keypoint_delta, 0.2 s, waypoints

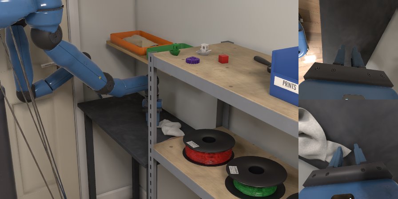R 19 884 1953, 4 100 0, -99 4 11, 36. L -247 783 2099, 36 91 22, 78 -42 46, 23. Base. Camera 899, 0 36 93, 100 0 0

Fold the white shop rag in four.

R500501500504500499495500500 L500500500 B500500500
